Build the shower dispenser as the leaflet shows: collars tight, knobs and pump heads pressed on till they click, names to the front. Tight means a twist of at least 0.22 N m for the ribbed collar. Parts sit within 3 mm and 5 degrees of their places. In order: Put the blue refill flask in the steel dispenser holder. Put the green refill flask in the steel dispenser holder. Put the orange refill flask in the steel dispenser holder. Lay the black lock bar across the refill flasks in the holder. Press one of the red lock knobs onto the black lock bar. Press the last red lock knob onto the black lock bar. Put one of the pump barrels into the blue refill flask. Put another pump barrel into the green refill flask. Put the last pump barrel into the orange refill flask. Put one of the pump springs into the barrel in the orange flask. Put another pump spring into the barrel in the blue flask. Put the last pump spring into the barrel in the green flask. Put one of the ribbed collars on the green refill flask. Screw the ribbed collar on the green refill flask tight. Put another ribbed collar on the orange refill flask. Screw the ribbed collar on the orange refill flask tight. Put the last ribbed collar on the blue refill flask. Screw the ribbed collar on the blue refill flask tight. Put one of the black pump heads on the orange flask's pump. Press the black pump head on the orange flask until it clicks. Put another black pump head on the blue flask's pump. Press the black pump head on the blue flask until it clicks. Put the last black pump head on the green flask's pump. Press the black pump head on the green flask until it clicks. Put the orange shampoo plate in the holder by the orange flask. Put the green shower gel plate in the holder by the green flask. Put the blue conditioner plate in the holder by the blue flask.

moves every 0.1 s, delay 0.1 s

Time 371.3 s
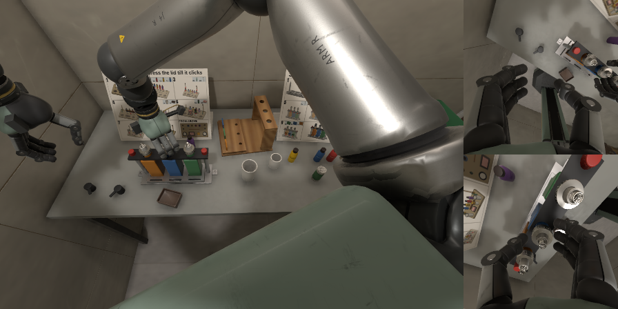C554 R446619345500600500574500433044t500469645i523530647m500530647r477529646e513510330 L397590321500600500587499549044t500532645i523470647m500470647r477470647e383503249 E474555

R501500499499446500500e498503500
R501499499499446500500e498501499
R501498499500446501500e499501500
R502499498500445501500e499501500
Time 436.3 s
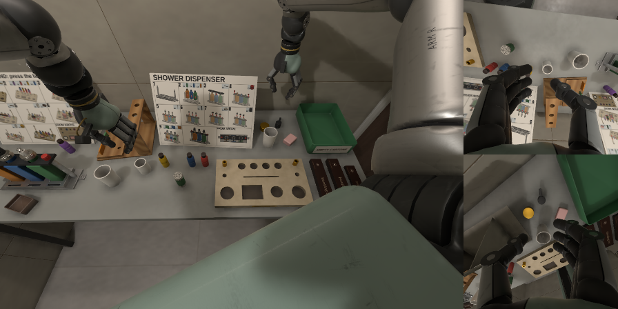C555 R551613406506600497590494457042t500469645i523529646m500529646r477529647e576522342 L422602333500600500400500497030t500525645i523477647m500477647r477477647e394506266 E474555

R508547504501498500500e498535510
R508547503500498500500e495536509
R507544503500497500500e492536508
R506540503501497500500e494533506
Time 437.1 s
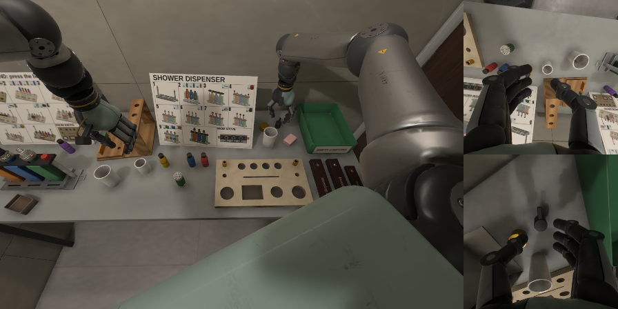C555 R556647410506600497593493463042t500469645i523529646m500529646r477529647e574545347 L422602332500600500400500497030t500525645i523477647m500477647r477477647e394506266 E474555

hold
hold
hold
R500510497
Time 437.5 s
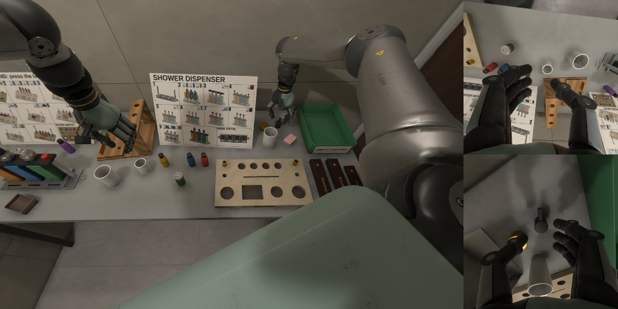C555 R556647410506600497593493463042t500469645i523529646m500529646r477529647e575545347 L422602333500600500400500497030t500525645i523477647m500477647r477477647e394506266 E474555

R500521495500501500500
R500524495e494521501
R500519497e494520501
R500511498
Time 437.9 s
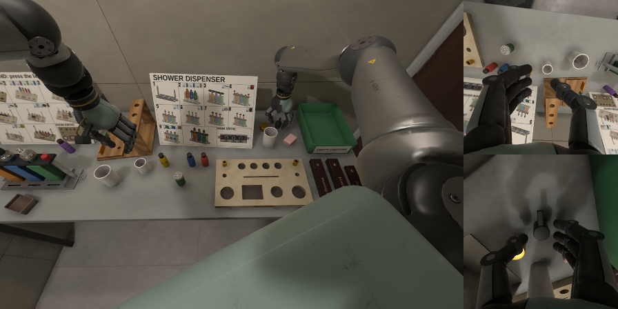C555 R557657409506600497592493462042t500469645i523529646m500529646r477529647e574552347 L422602333500600500400500497030t500525645i523477647m500477647r477477647e394506266 E474555

hold
hold
hold
hold
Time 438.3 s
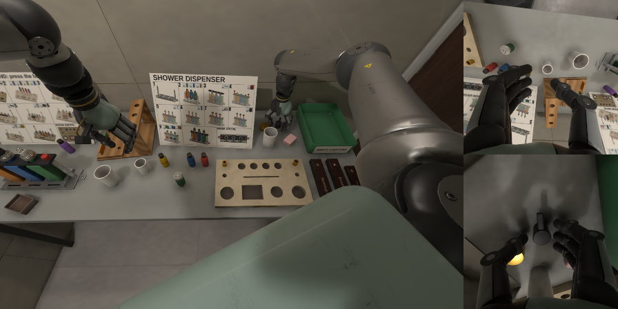C555 R557658409506600497592493462042t500469645i523529646m500529646r477529647e573553347 L422602333500600500400500497030t500525645i523477647m500477647r477477647e394506266 E474555

hold
Rt500503500i500497500m500497500r500496500
Rt500506500i500493500m500493500r500493500
Rt500509500i500490500m500490500r500490500
Rt500511500i500489500m500489500r500489500
Rt500511500i500489500m500489500r500490500
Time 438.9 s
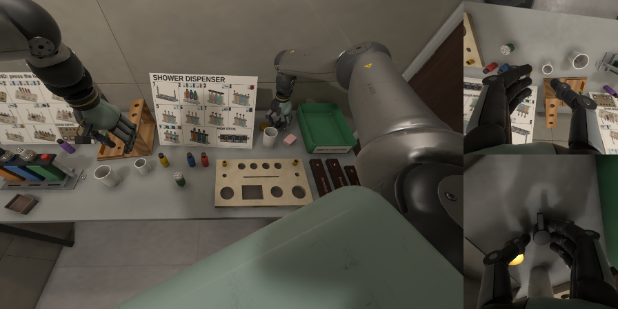C555 R557658409506600497592493462026t500477645i523520646m500520647r477519647e573553347 L422602333500600500400500497030t500525645i523477647m500477647r477477647e394506266 E474555

Rt500510500i500495500m500495500r500495500
Rt500498500i500495500m500501500r500496500
Rt500504498i500499499m500495498r500498499
Rt500510496i500496498m500491497r500496498
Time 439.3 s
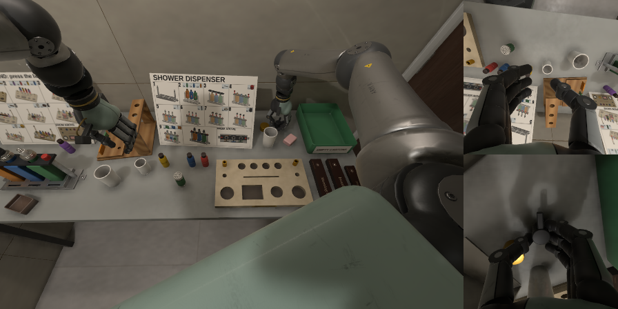C555 R557658409506600497592493462022t500479645i523514647m500519647r477513647e573553347 L422602333500600500400500497030t500525645i523477647m500477647r477477647e394506266 E474555

Rt500511496r500496498
hold
Ri500496499m500491498
Rm500491497
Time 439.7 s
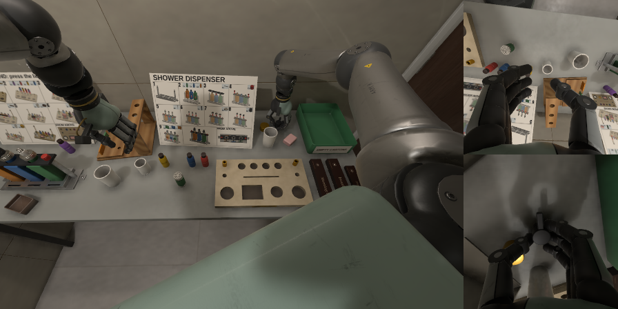C555 R557658409506600497592493462019t500482644i523514646m500519647r477509645e573553347 L422602333500600500400500497030t500525645i523477647m500477647r477477647e394506266 E474555

Rm500490497
hold
R499492498
R499481497
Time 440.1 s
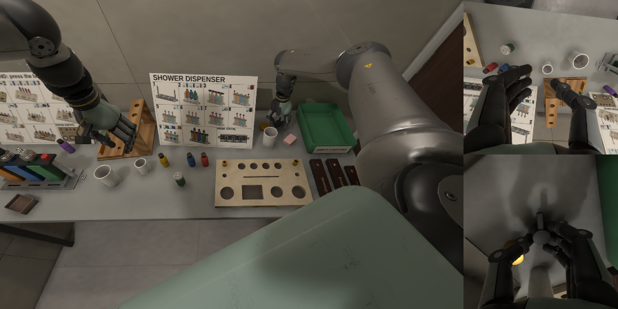C555 R556657409506600497592493462019t500482644i523514646m500518647r477509645e574552347 L422602332500600500400500497030t500525645i523477647m500477647r477477647e394506266 E474555

R498468496
R495457494501501500500
R491450492
R489448489500502500500
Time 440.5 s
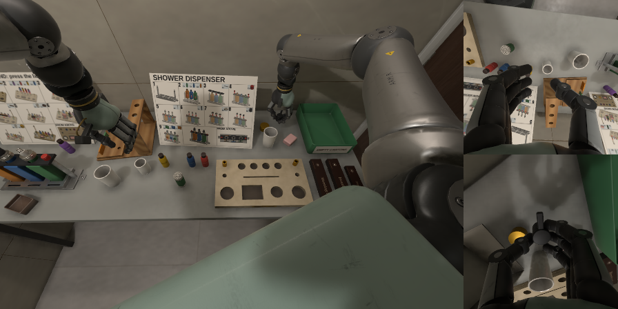C555 R555643408506600498592494461019t500482644i523514646m500518647r477509645e578545346 L422602332500600500400500497030t500525645i523477647m500477647r477477647e394506266 E474555

R488448489t500510496m500489496r500499499e504472495
R488449489500502501500t500512496i500495498r500498499e500467495
R485451487500502501500t500513495i500494498m500488496r500497499e498467494
R480454482500503501500t500511496i500495498m500489496r500499500e496468494
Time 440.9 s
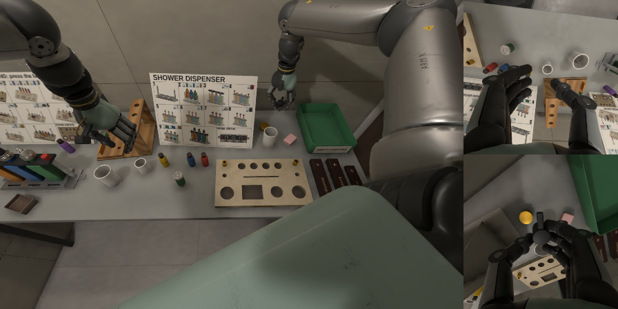C555 R549618403504600499591496459019t500482644i523514646m500518647r477508644e583528342 L422602333500600500400500497030t500525645i523477647m500477647r477477647e394506266 E474555

R474463477500504501500t500512496i500494498m500488496r500499500e496473494
R467472472500505501500t500510496i500495498r500501500e496478494
R464481469500505502500t500509497i500496499m500489497r500501501e495483495
R464485469500505502500t500510496i500495498m500488496e495488497
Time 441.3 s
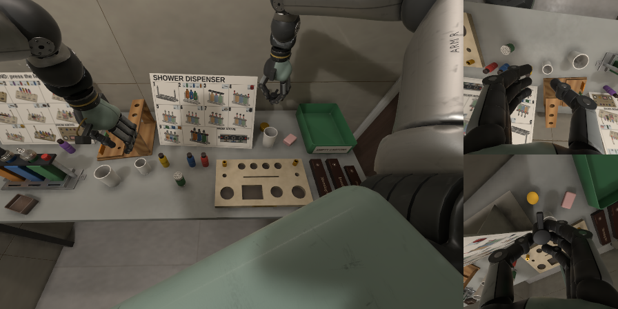C554 R536605392502600500588498452019t500482644i523514646m500519647r477508644e583518339 L422602333500600500400500497030t500525645i523477647m500477647r477477647e394506266 E474555

R469489473501504502500t500512496i500494498r500499500e495493499
R476491479501503502500t500512495m500487495e494494500
R486495486t500510497i500495499m500488496r500499500e494495500
R494497494t500508497i500496498m500489496r500501500
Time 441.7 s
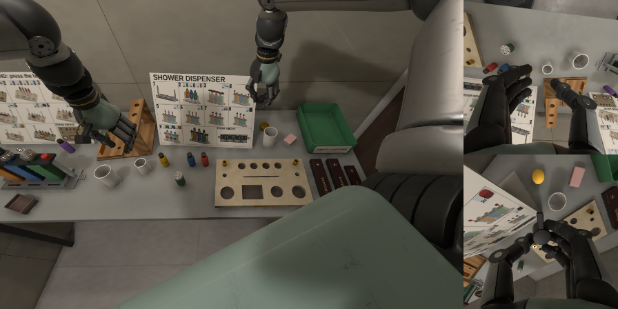C554 R525602383500600501586500448019t500482644i523514646m500519647r477507644e582515338 L422602333500600500400500497030t500525645i523477647m500477647r477477647e394506266 E474555

hold
R500499499
Ri500497499
B501502500
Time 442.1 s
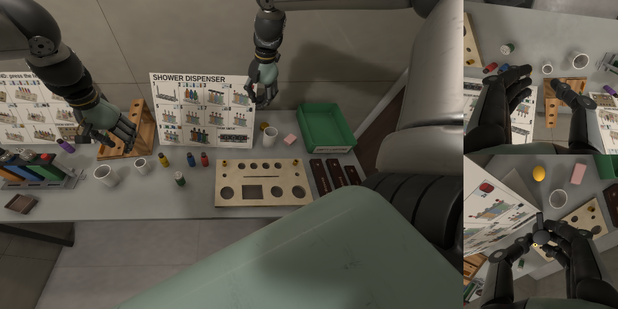C555 R525602383500600500586500448019t500482644i523514646m500518647r477508644e582514337 L422602333500600500400500497030t500525645i523477647m500477647r477477647e394506266 E474555

B502506500
B504513500
B507521500
B510528500
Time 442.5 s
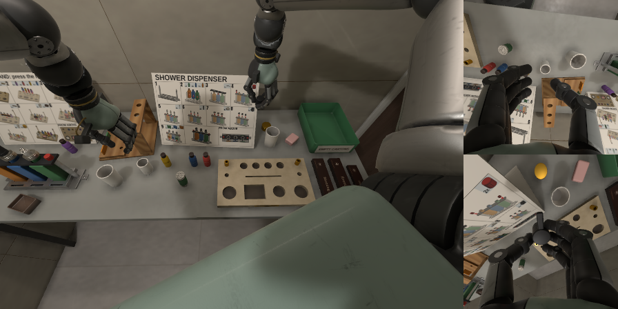C555 R524602383499600500586501448019t500482644i523514646m500518647r477508644e582514338 L421601333499600500400499497030t500525645i523477647m500477647r477477647e394506266 E474555

B512534500
B513540500
B515546500
B517551500
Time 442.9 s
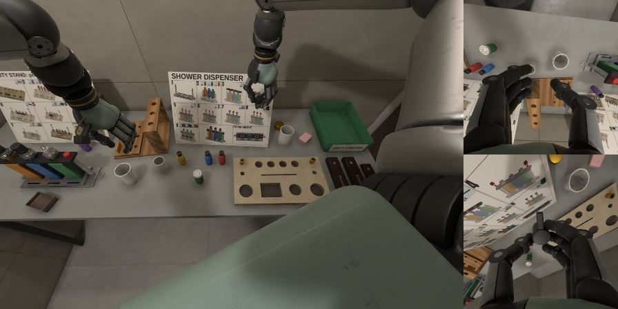C555 R524602383500600500586500448019t500482644i523514646m500518647r477508644e581514337 L421602333500600500400500497030t500525645i523477647m500477647r477477647e394506266 E474555

B519556499
B520559499
B521563500
B521564500
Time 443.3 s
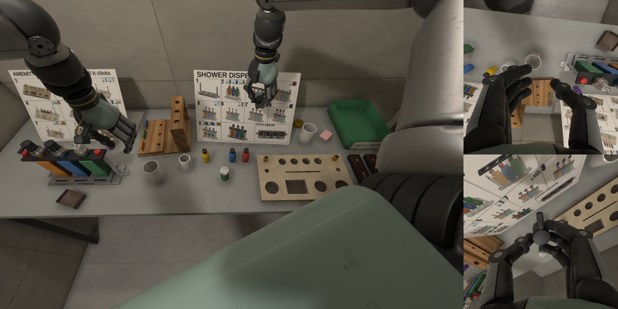C555 R525602383500600500586500448019t500482644i523514646m500518647r477508644e582514338 L421602333500600500400500497030t500525645i523477647m500477647r477477647e394506266 E474555

B522567500
B523567500
B523568500
B523567500
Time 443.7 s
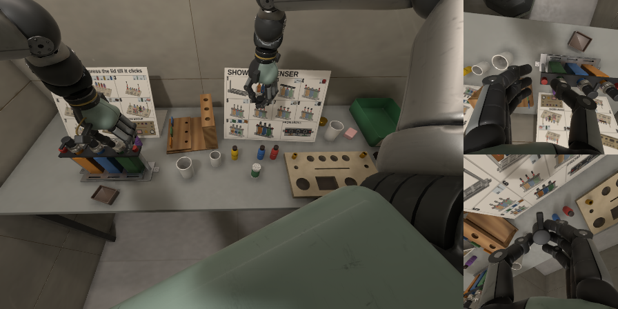C554 R525602383500600500586500448019t500482644i523514646m500518647r477508644e582514338 L422602333500600500400500497030t500525645i523477647m500477647r477477647e395506266 E474555

B523567500
B521563500
B520560500
B519558500
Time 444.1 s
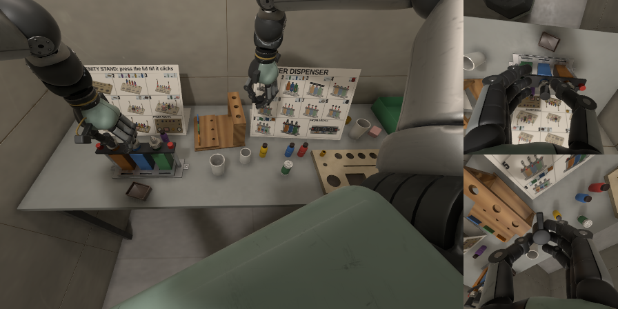C554 R525602383500600500586500448019t500482644i523514646m500518647r477508644e583514337 L422602333500600500400500497030t500525645i523477647m500477647r477477647e395506266 E474555

B518553499
B516547500
B514543500
B513538500
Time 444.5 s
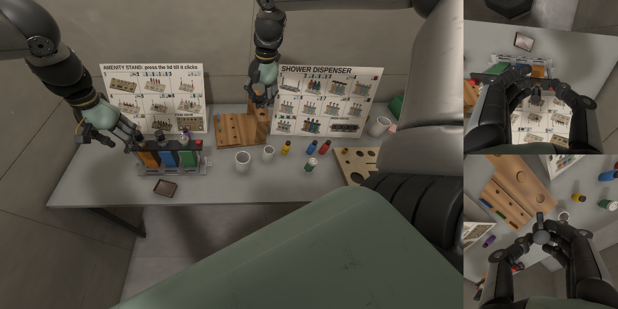C555 R525602383500600500586500448019t500482644i523514646m500518647r477508644e583514337 L422602333500600500400500497030t500525645i523477647m500477647r477477647e395506266 E474555

B511531499
B508523500
B505517500
B503510500
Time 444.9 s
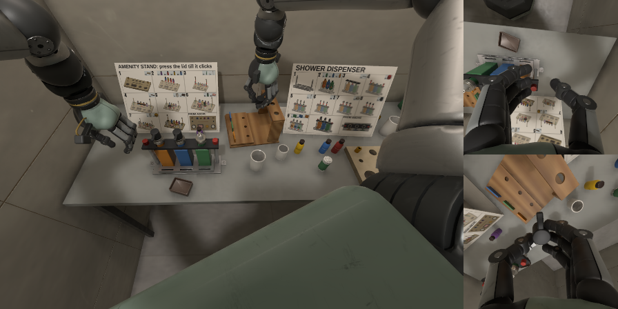C554 R525602383500600500586500448019t500482644i523514646m500518647r477508644e583514337 L422602333500600500400500497030t500525645i523477647m500477647r477477647e395506266 E474555

hold
hold
hold
hold
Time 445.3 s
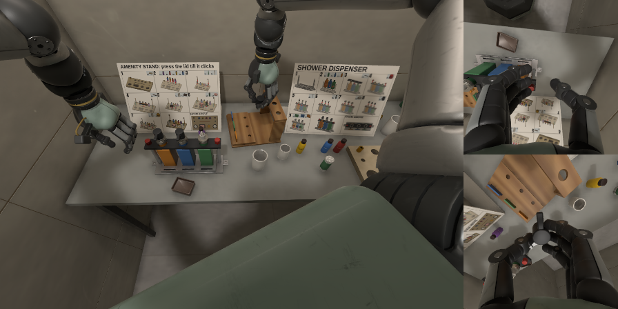C555 R525602383500600500586500448019t500482644i523514646m500518647r477508644e582514337 L422602333499600500400500497030t500525645i523477647m500477647r477477647e394506266 E474555

hold
hold
hold
hold
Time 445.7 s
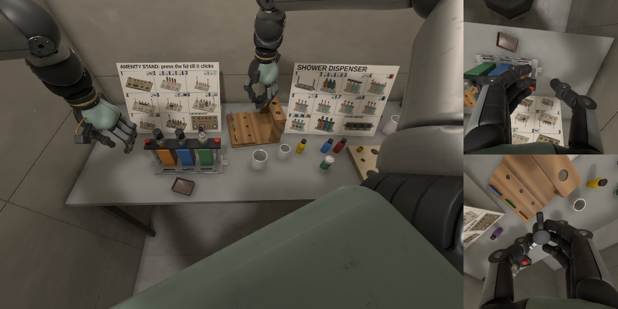C554 R525602383500600500586500448019t500482644i523514646m500518647r477508644e582514338 L422602333500600500400500497030t500525645i523477647m500477647r477477647e395506266 E474555

R496499496500507500500
R490499493500515500500
R484499491500522501500
R481499489500528501500e488495502
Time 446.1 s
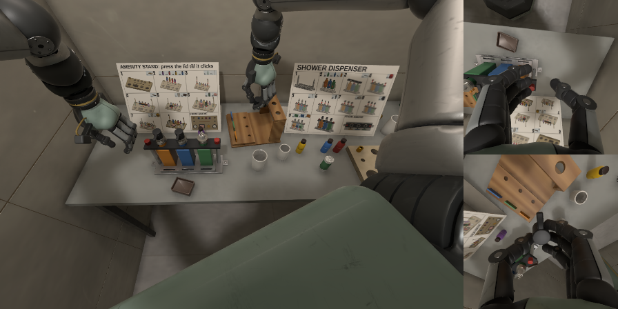C555 R521602381499600500574501432019t500482644i523514646m500518647r477508644e581515338 L422602333500600500400500497030t500525645i523477647m500477647r477477647e394506266 E474555

R480499488500531500500t500509497i500497500m500488496e486493502
R479499488500531500500t500511496i500496499r500499500e487499504
R479500487500532501500t500512496i500495499m500487495e488504505
R479499488499532501500t500513495r500498499e487499503
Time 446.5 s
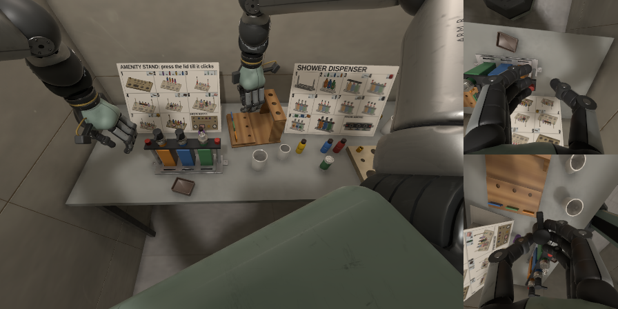C554 R512602376498600501535501406019t500482644i523514646m500518647r477508644e576514339 L422602333500600500400500497030t500525645i523477647m500477647r477477647e394506266 E474555

R479499488499532501500i500494498m500486495e485495502
R478499487500532501500e485497503
R479499487499532501500
R479499488499532501500
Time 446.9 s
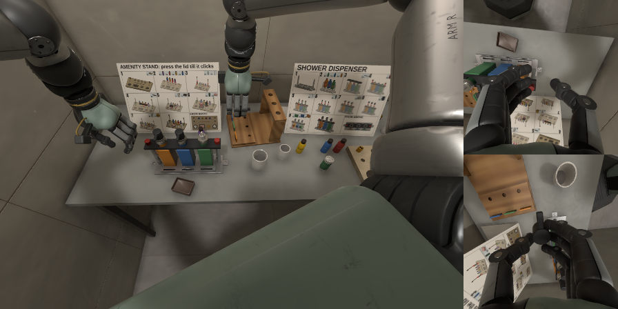C554 R503602371497600500487500401019t500482644i523514646m500518647r477507644e571513340 L422602333500600500400500497030t500525645i523477647m500477647r477477647e395506266 E474555

R479500488499532501500e484496501
R479499488499532501500e483494500
R479498488499532501500e484501503
R479500487498533501500e485506505
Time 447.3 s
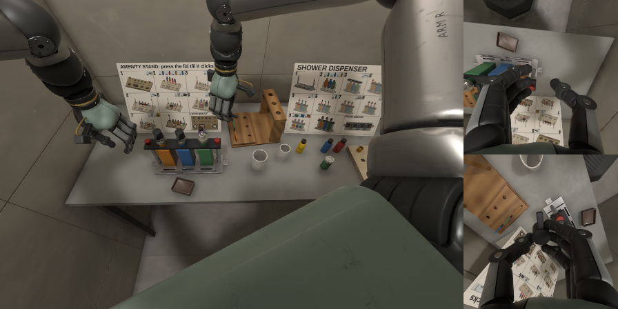C554 R493602366496600500442498418019t500482644i523514646m500518647r477506644e565512341 L422602333500600500400500497030t500525645i523477647m500477647r477477647e395506266 E474555

R480500488498532501500e483500502
R480500488498532501500e482496500
R479498488499532501500e483500501
R479499488499532501500e483505503
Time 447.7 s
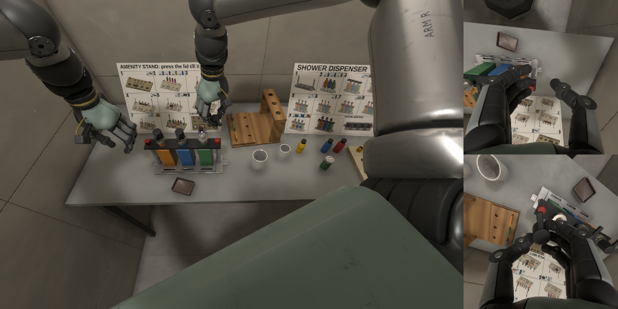C554 R484602361494600500411495455019t500482644i523514646m500518647r477506644e558512341 L422602333500600500400500497030t500525645i523477647m500477647r477477647e395506266 E474555

R480500488498531501500
R483501490498527501500
R489505493499519501500
R494509495500510500500
